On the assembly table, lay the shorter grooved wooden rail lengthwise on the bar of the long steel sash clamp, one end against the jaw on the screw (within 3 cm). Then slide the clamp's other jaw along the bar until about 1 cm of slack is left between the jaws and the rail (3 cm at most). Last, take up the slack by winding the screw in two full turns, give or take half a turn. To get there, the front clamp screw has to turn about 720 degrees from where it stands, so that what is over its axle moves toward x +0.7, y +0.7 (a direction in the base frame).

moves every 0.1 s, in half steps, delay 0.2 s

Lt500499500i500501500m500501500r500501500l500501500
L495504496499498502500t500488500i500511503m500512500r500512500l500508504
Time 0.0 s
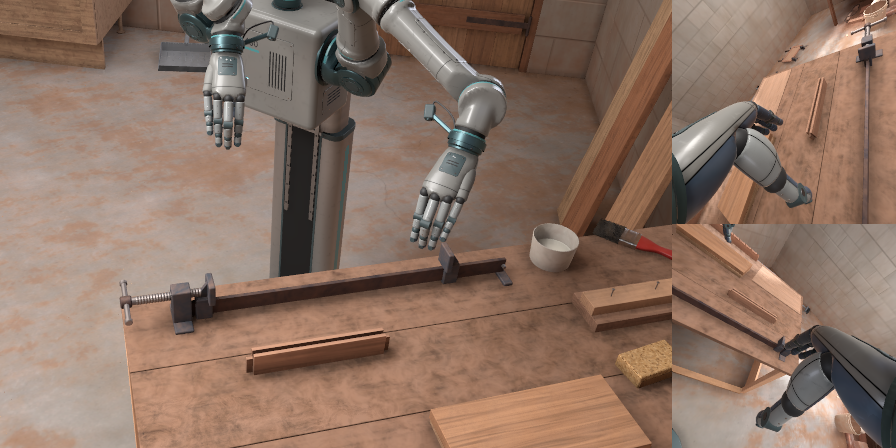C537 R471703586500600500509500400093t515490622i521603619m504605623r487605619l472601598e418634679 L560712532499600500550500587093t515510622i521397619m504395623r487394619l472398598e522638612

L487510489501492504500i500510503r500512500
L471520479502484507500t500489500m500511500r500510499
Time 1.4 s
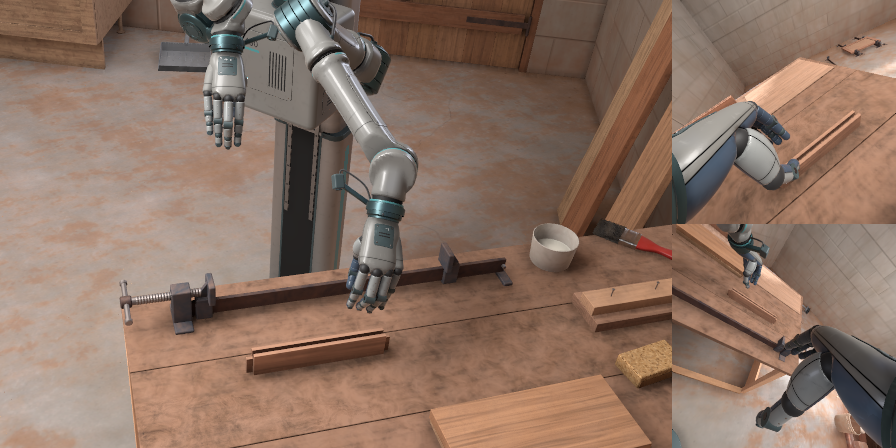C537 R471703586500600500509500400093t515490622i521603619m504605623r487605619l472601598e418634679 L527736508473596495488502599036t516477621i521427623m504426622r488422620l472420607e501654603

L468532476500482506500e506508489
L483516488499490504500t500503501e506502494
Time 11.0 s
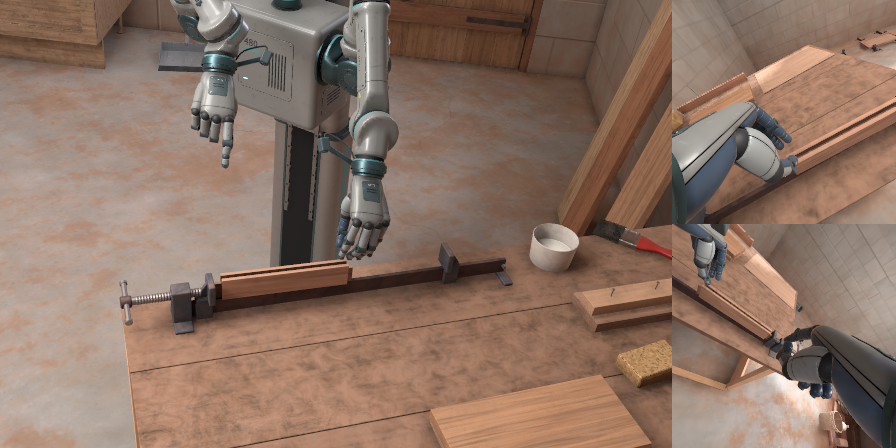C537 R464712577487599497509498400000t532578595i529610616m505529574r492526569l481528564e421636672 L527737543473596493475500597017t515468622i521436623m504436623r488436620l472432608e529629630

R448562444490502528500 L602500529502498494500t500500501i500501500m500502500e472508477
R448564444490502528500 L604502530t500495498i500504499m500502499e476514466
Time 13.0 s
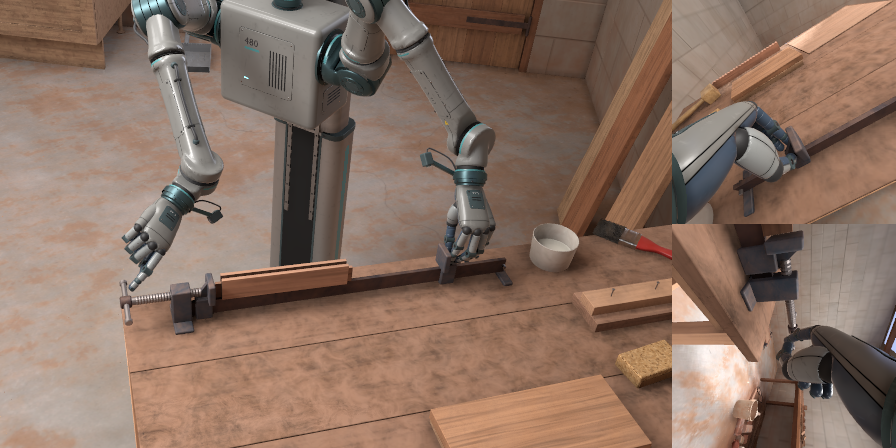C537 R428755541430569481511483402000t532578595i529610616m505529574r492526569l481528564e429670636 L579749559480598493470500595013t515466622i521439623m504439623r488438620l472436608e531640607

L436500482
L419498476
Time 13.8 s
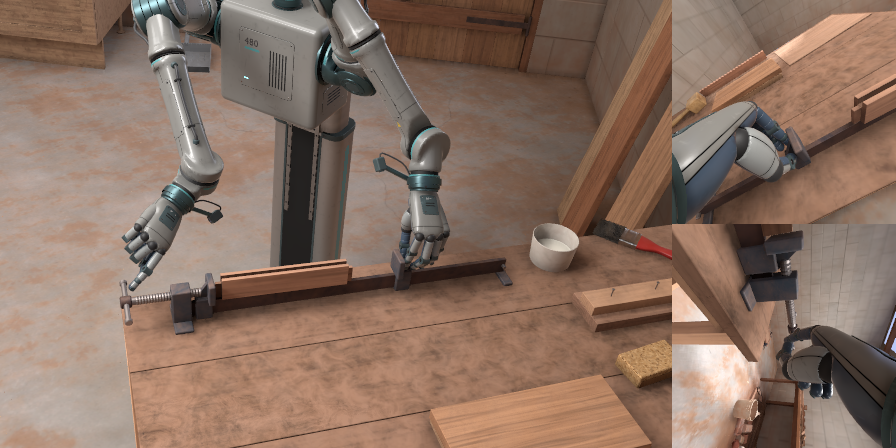C537 R428755541430569481511483402000t532578595i529610616m505529574r492526569l481528564e429669636 L556749552480598494470500595012t515466622i521440622m504439623r488438620l472436608e510641612

L454498486e495492520
L470500489e512488515
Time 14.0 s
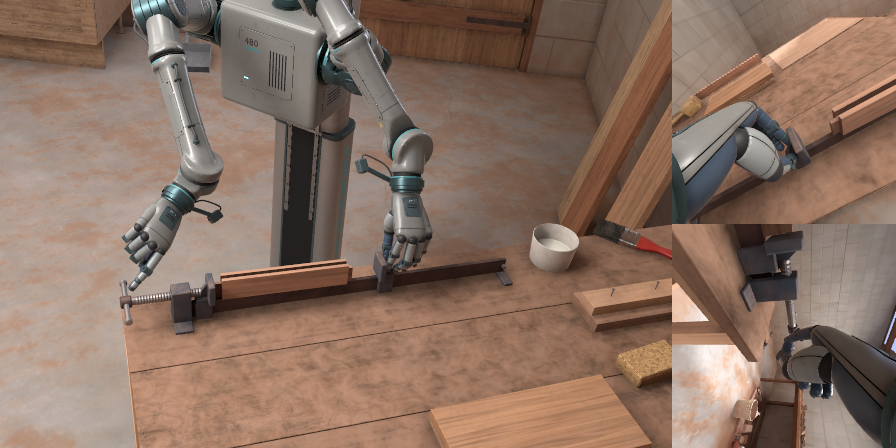C537 R428755541430569481511483402000t532578595i529610616m505529574r492526569l481528564e429670636 L546749549480598494470500595012t515466622i521439622m504439623r488438620l472436608e505642615

L477500492e503494510
L483498494
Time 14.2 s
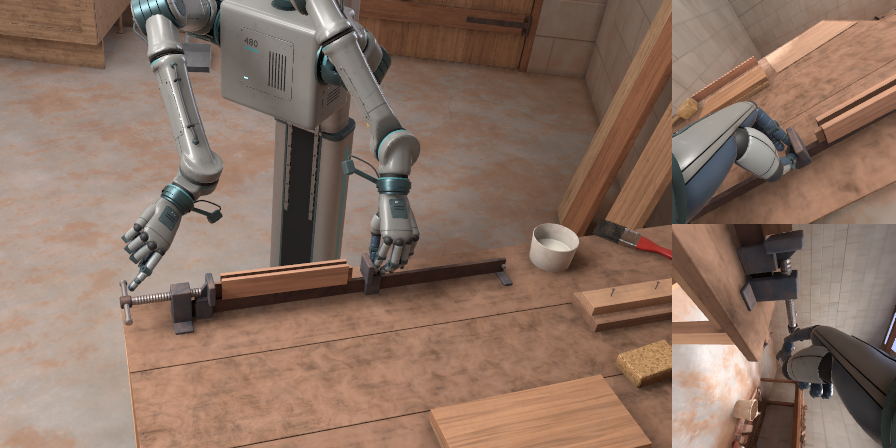C537 R428755541430569481511483402000t532578595i529610616m505529574r492526569l481528564e429670636 L540749547481598494470500596012t515466622i521439622m504439623r488438620l472436608e503642617

L489498496i501499500
hold
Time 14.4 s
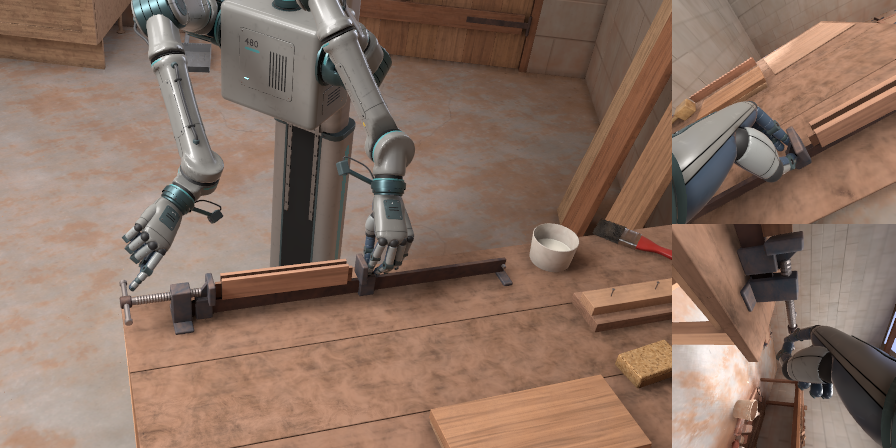C537 R428755541430569481511483402000t532578595i529610616m505529574r492526569l481528564e429670636 L538749547480598494470500595012t515466622i521440622m504439623r488438620l472436608e504641618

L498500499i500499500
hold
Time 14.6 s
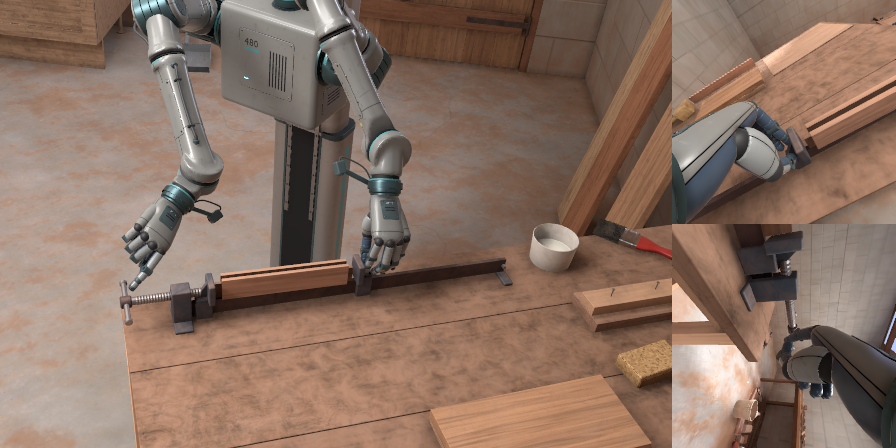C537 R428755541430569481511483402000t532578595i529610616m505529574r492526569l481528564e429670636 L537749546480598494470500596012t515466622i521440622m504439623r488438620l472436608e503641618

hold
R485522488 L516494503i500499500
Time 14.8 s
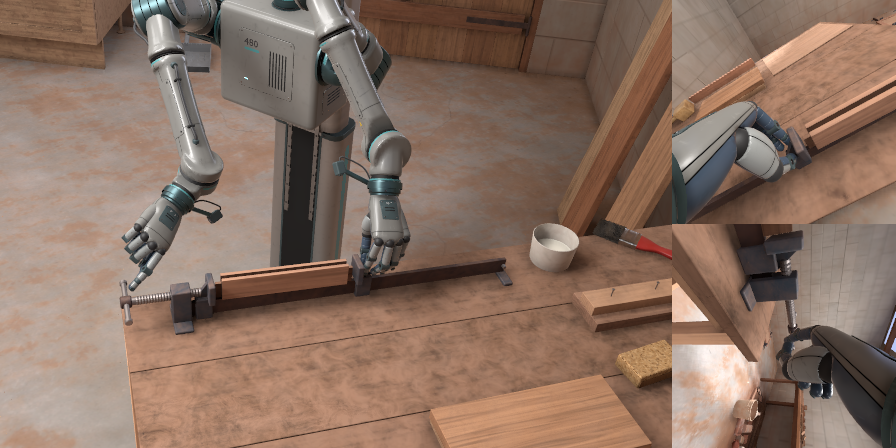C537 R428755541430569481511483402000t532578595i529610616m505529574r492526569l481528564e429670636 L537749546480598494470500596012t515466622i522440622m504439623r488438620l472436608e503641618

R473532480 L529482508i500498500
R481496489498498499500 L533452509i500499500
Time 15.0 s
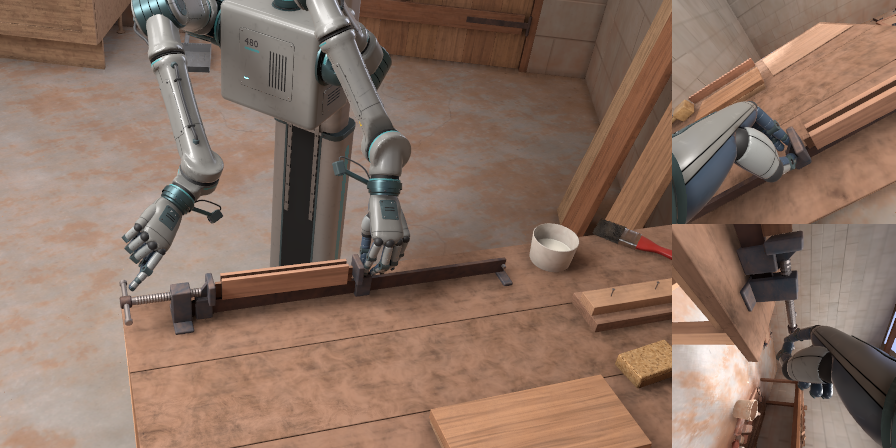C537 R428755541430569481511483402000t532578595i529610616m505529574r492526569l481528564e429670636 L537749546480598494470500596012t515466622i521439622m504439623r488438620l472436608e503641618

R492444497496498499500 L528420510t500506500i500494500m500494500r500494500l500494500e541456565
R506422477496498499500 L521402512t500518500i500483500m500484500r500484500l500486499e519466574
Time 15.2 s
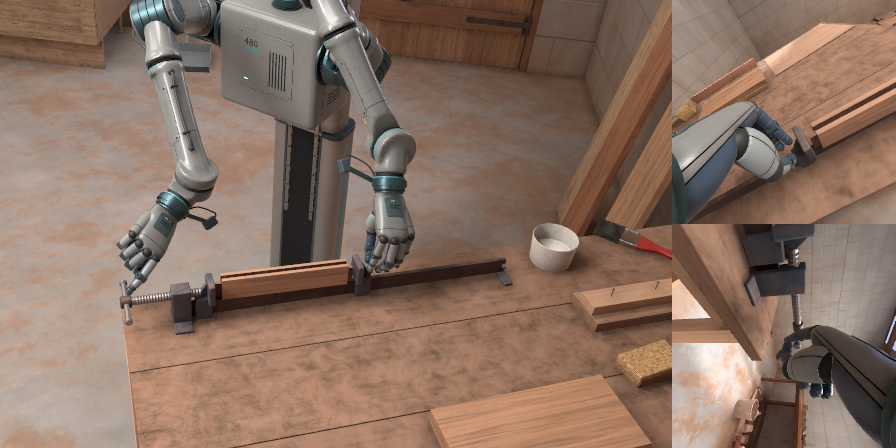C537 R425759539430569481510483402000t532578595i529610616m505529574r492526569l481528564e428673635 L540748547480598494471500596013t515466622i521439623m504439623r488438620l472436608e506639619

R515432446497498497500 L514402507t500529500i500472500m500472500r500476500l500474496
R519468426497498497500i498501500 L508424501t501532500i500467497m500472501r500469501l499473493
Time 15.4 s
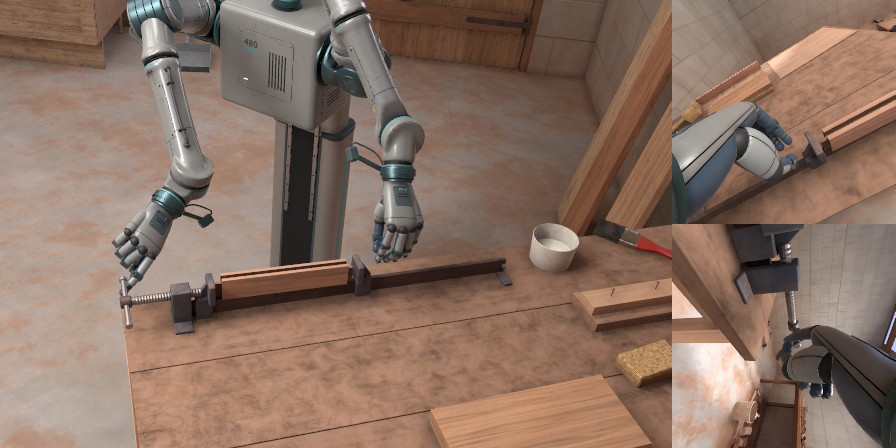C537 R424753538431569479511482402000t532578595i530610616m505529574r492526569l481528564e427670637 L543739548480598494471500596016t515467622i521437623m504437623r487437620l472435608e510634626

R523500434497498497500i499502499 L505456498t500527499i500476496m500474500r500474500l500481494
R529494476i500503499 L503478497t500516499m500483499l501491496
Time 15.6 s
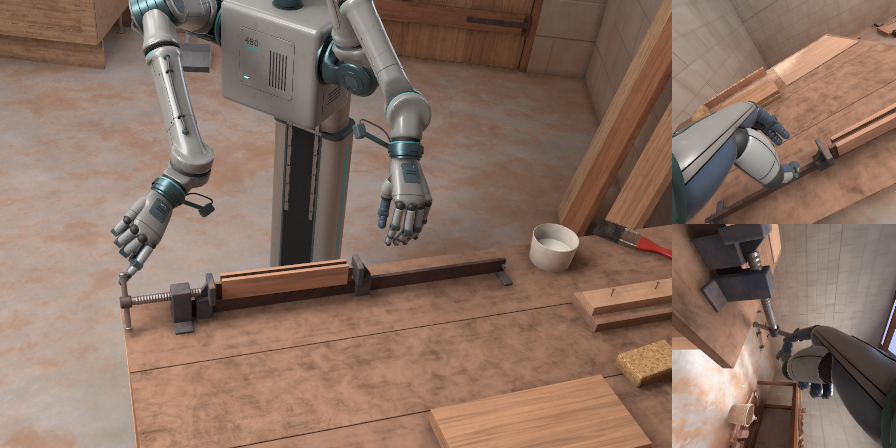C537 R425747535431569478512481402000t532578595i530609616m505529574r492526569l481528564e428670636 L544731549480598493471501596036t515478622i521426623m504427623r487427620l472426608e510632633

R531474528 Lm500491499r500493499l500494497
R513478572499500502500i501501499 L501498504r500497499
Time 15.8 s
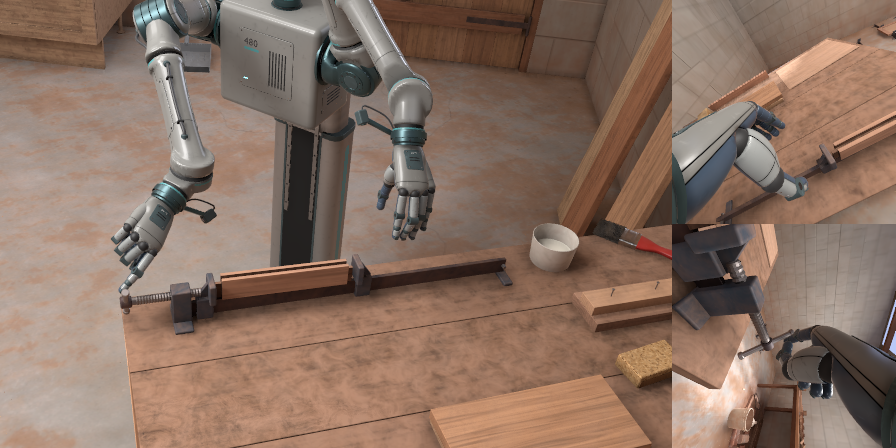C537 R428745526433570478512480403000t532578595i528609617m505529574r492526569l481528564e431675634 L545723549480598494470500596085t515503623i521401621m504404624r487402621l471405602e507633636

R491504592503502503500 Li500499500
R484550571505504504500
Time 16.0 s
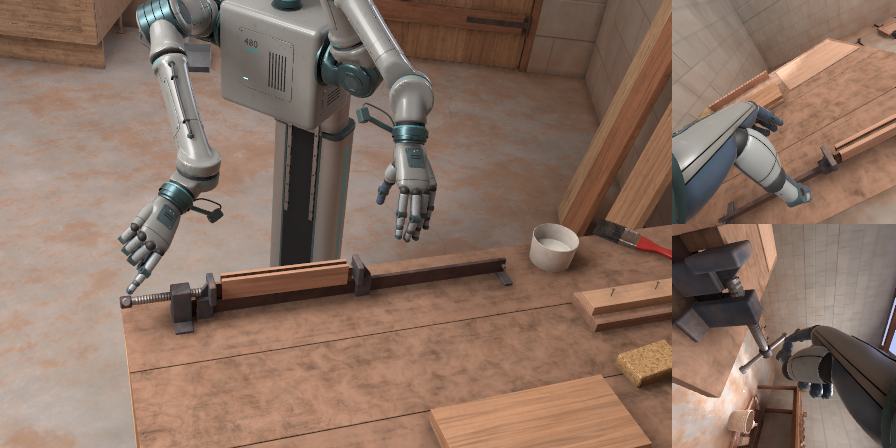C537 R432743528433570477512480403000t532578595i528611616m505529574r492526569l481528564e432671635 L545722548480598494471500596093t515509622i521397619m504396623r487396620l472401600e506633636

R491586533506504502500e495530485
R503590486506504502500e490576467
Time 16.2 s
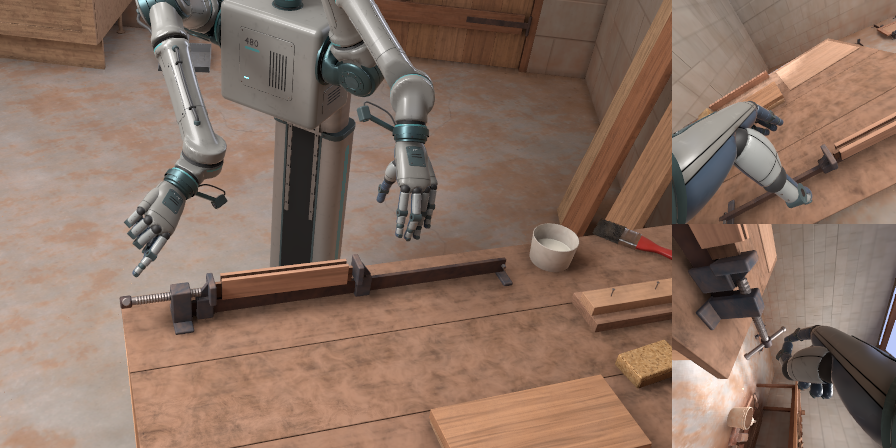C537 R431742538432570477512480403000t532578595i529611615m505529574r492526569l481528564e430664639 L545722549480598494471500596093t515510622i521397619m504395623r487395620l472399599e506633636

R508570452e492598463
R489556454e492584474
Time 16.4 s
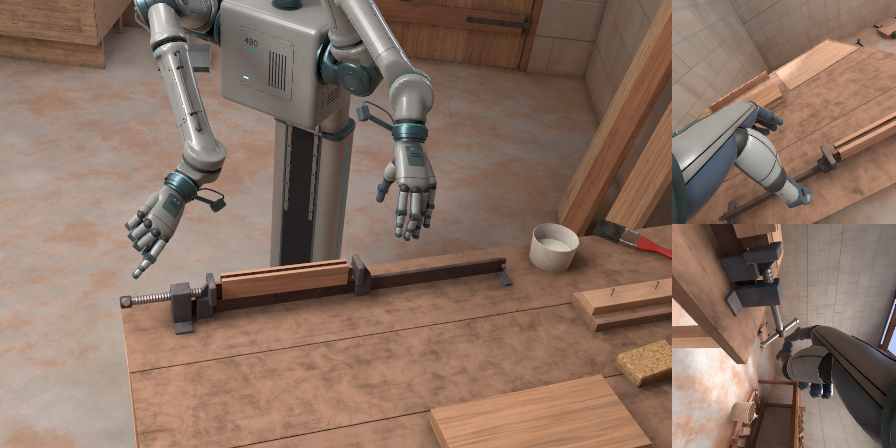C537 R430751542431569480511482402000t532578595i529611615m505529574r492526569l481528564e429667637 L545722549480598494471500596093t515510622i521397619m504395623r487395620l472399599e506633636

R468540470e489554488
R466506507e477498507
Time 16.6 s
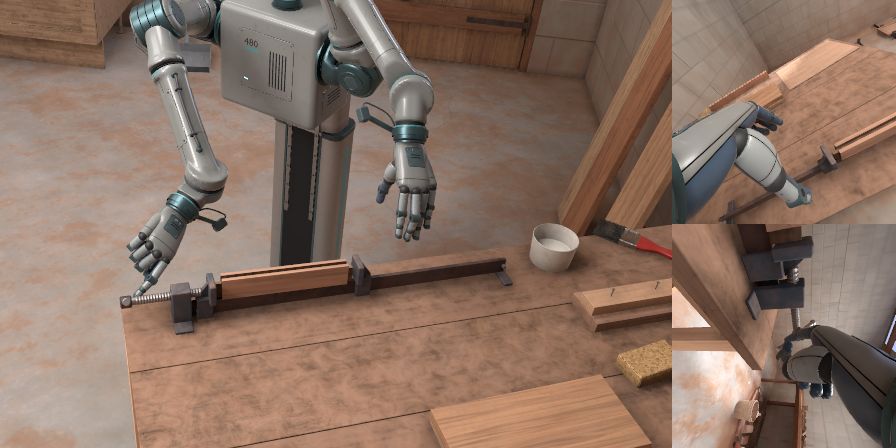C537 R431759537430569481510484402000t532578595i529611615m505529574r492526569l481528564e428678633 L545722549480598494471500596093t515510622i521397619m504395623r487395620l472399599e506633636

R476468538498498499500e467450522
R488432534496498499500i500499501e470432530
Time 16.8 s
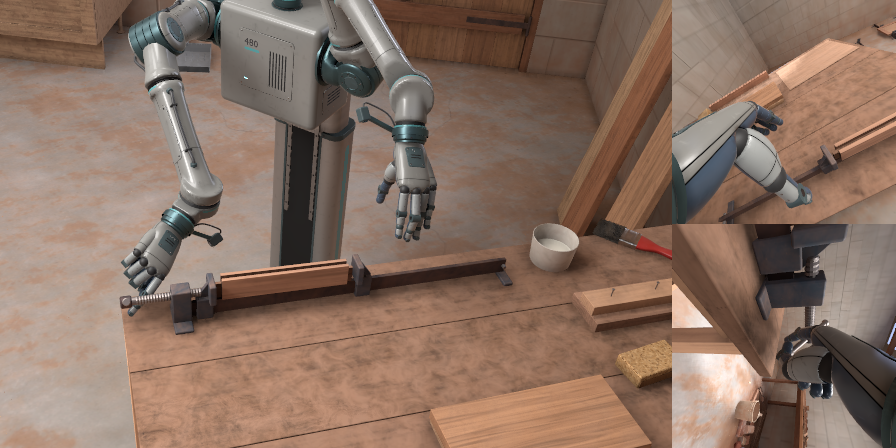C537 R429763534430569482510484402000t532578595i529611615m505529574r492526569l481528564e427684632 L545722549480598494471500596093t515510622i521397619m504395623r487395620l472399599e506633636

R495416509496498499500
R504422472497500497500
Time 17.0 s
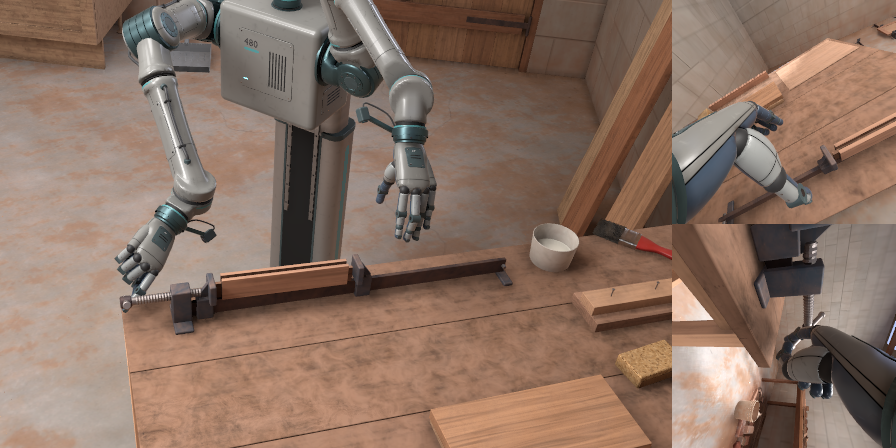C537 R425761537430569481511483402000t532578595i530611615m505529574r492526569l481528564e424679634 L545722549480598494471500596093t515510622i521397619m504395623r487395620l472399599e506633636

R515440439497500497500
R521474429i498501500
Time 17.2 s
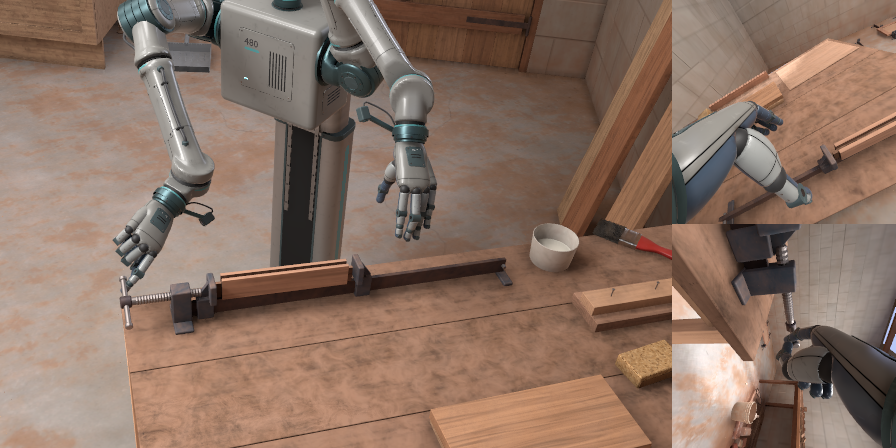C537 R425755539431569479512482402000t532578595i530611615m505529574r492526569l481528564e422673637 L545722549480598494471500596093t515510622i521397619m504395623r487395620l472399599e506633636

R521498440498498499500i499502499
R527490482i500501499
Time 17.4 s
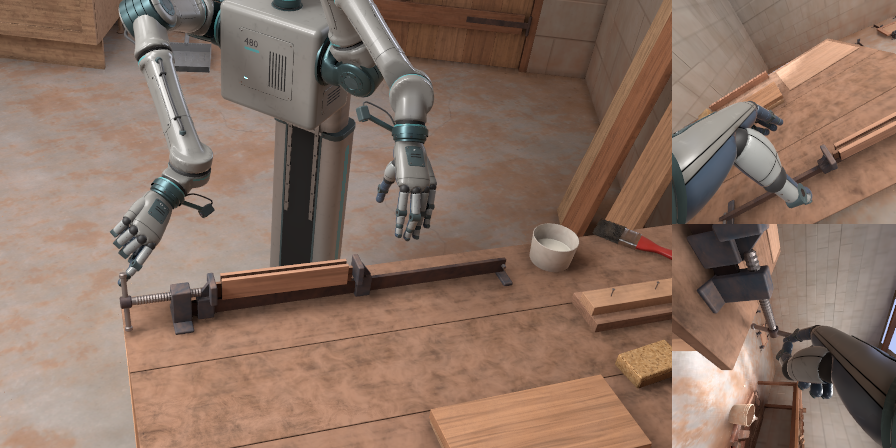C537 R426746532432570478511481403000t532578595i529608617m505529574r492526569l481528564e424673636 L545722549480598494471500596093t515510622i521397619m504395623r487395620l472399599e506633636

R530472530i501501499
R511480572500500500500i501502499
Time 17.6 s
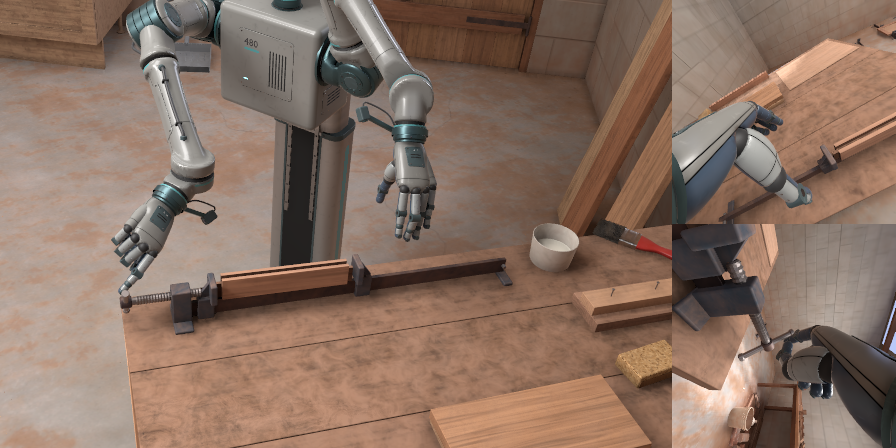C537 R428745525432570478511480403000t532578595i527608617m505529574r492526569l481528564e428678633 L545722549480598494471500596093t515510622i521397619m504395623r487395620l472399599e506633636

R491504592502502501500
R485548573503504503500i501501500e478480515
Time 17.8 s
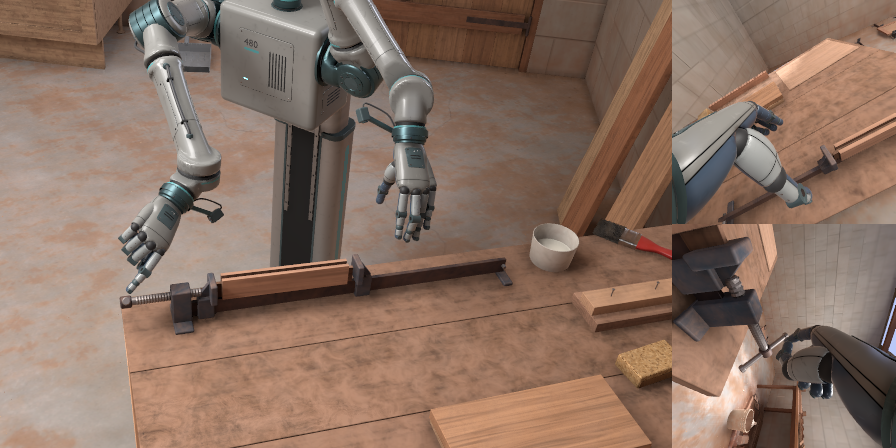C537 R432743528432570477512480403000t532578595i528609616m505529574r492526569l481528564e428674635 L545722549480598494471500596093t515510622i521397619m504395623r487395620l472399599e506633636

R491584533505504504500
R502588484506502502500
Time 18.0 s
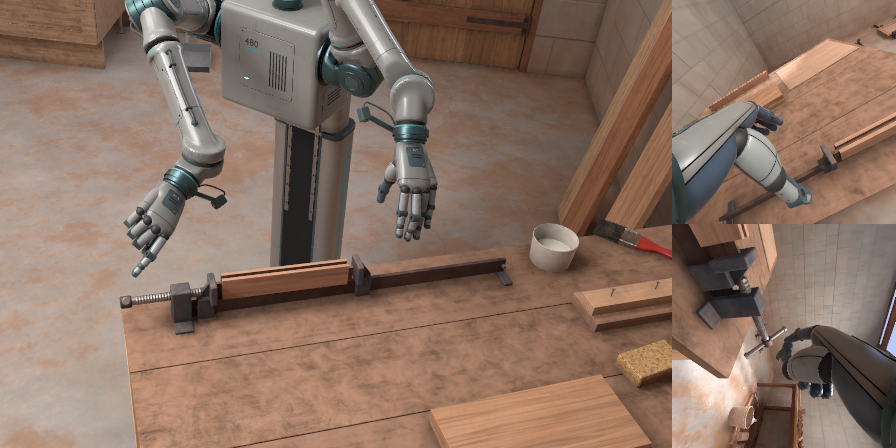C537 R431742538432570477512480403000t532578595i528610616m505529574r492526569l481528564e425667639 L545722549480598494471500596093t515510622i521397619m504395623r487395620l472399599e506633636

R510568455506502502500
R510538465
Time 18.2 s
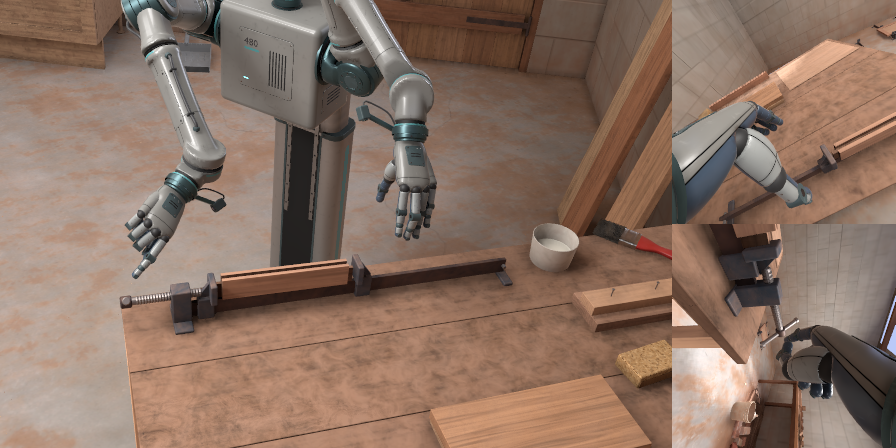C537 R430748542431569479511481402000t532578595i529611616m505529574r492526569l481528564e424670637 L545722549480598494471500596093t515510622i521397619m504395623r487395620l472399599e506633636

hold
hold
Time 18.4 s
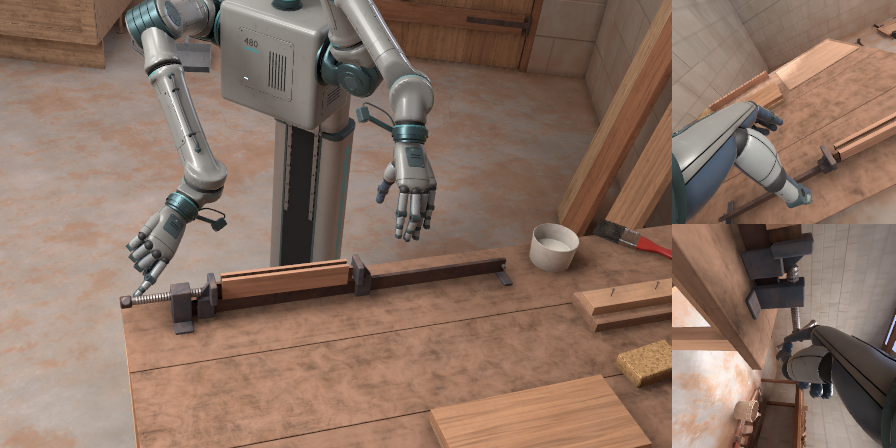C537 R431759537430569482510484402000t532578595i529611616m505529574r492526569l481528564e428678633 L545722549480598494471500596093t515510622i521397619m504395623r487395620l472399599e506633636

hold
R486518485
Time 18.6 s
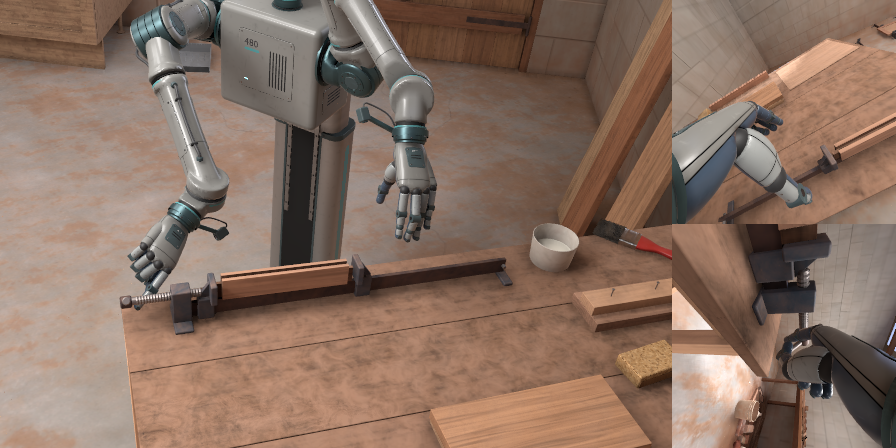C537 R431760536430569482510485402000t532578595i529611616m505529574r492526569l481528564e429680633 L545722549480598494471500596093t515510622i521397619m504395623r487395620l472399599e506633636

R474530476
R473508503498500499500
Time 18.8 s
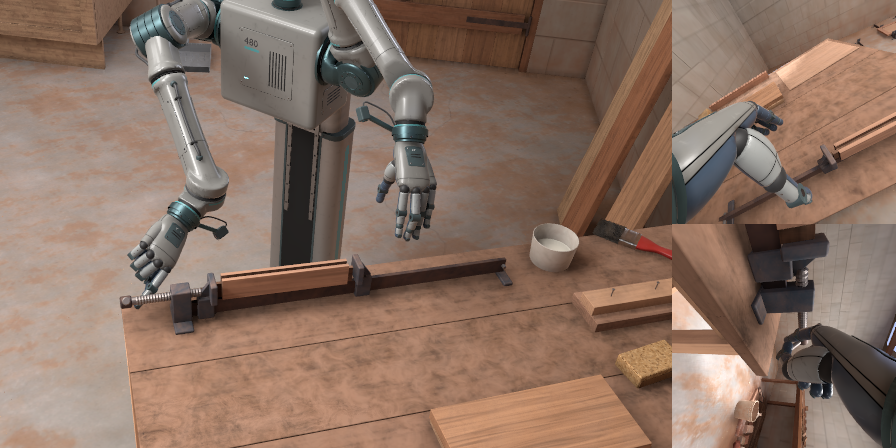C537 R431760536430569482510484402000t532578595i529611616m505529574r492526569l481528564e429680633 L545722549480598494471500596093t515510622i521397619m504395623r487395620l472399599e506633636

R479468535496498499500
R488432534496498499500
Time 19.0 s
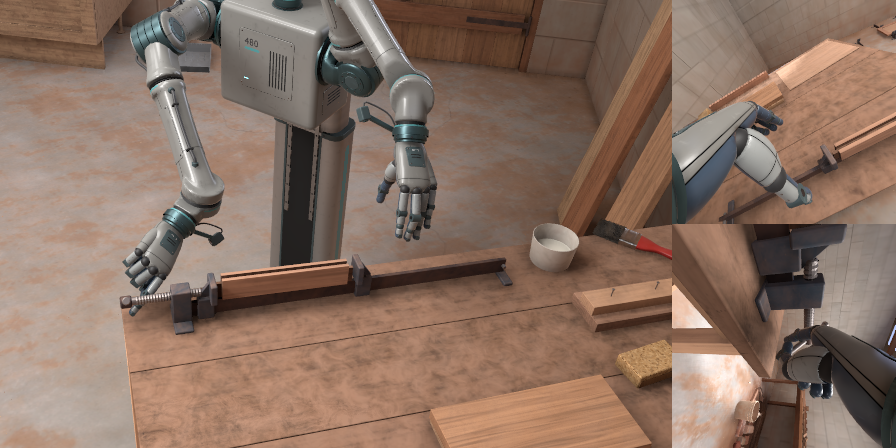C537 R429764533430569482510485402000t532578595i529611616m505529574r492526569l481528564e428684632 L545722549480598494471500596093t515510622i521397619m504395623r487395620l472399599e506633636

R496414511497498497500i499501500
R508422471497498497500
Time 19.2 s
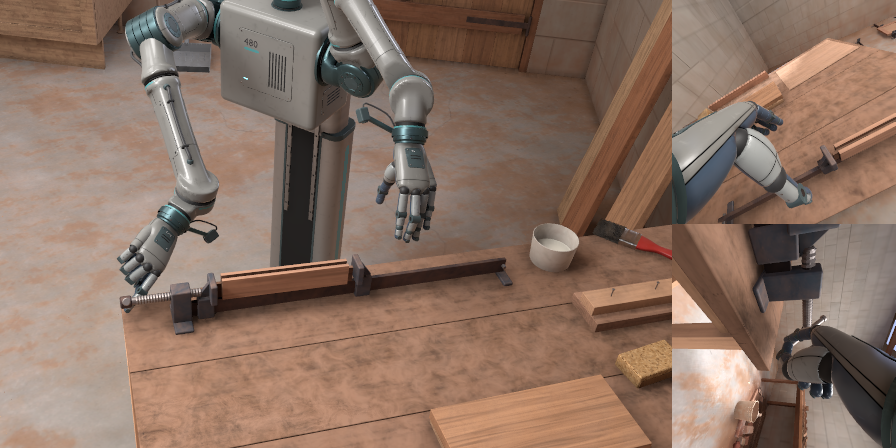C537 R426761536430569480511483402000t532578595i530611616m505529574r492526569l481528564e425679634 L545722549480598494471500596093t515510622i521397619m504395623r487395620l472399599e506633636

R515442439i498501499
R519474428496500499500i498500499
